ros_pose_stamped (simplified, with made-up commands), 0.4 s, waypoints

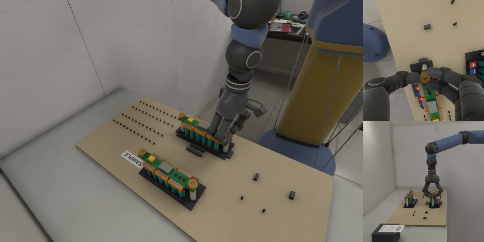R 738 -382 98, 0 0 -100, 91 -41 0, 13, tips 0 -19 158, 15 17 160, -15 17 160. Base. Camera 1147 -312 529, -64 -37 -67, -46 88 -5
pose: {position: {x: 0.7384, y: -0.3824, z: 0.0977}, orientation: {x: -0.840, y: -0.543, z: 0.000, w: 0.000}}
gripper: {position: 0.0129}
thumb: {thumb_x: 0.0000, thumb_y: -0.0188, thumb_z: 0.1581}
index: {index_x: 0.0152, index_y: 0.0167, index_z: 0.1602}
middle: {middle_x: -0.0152, middle_y: 0.0166, middle_z: 0.1605}
base: {forward: 0.0000, left: 0.0000, turn_left: 0.000}

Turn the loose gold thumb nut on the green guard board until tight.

pose: {position: {x: 0.7375, y: -0.3806, z: 0.0997}, orientation: {x: -0.635, y: -0.773, z: 0.001, w: 0.002}}
gripper: {position: 0.0237}
thumb: {thumb_x: 0.0000, thumb_y: -0.0244, thumb_z: 0.1581}
index: {index_x: 0.0152, index_y: 0.0235, index_z: 0.1595}
middle: {middle_x: -0.0152, middle_y: 0.0231, middle_z: 0.1598}
base: {forward: 0.0000, left: 0.0002, turn_left: 0.000}
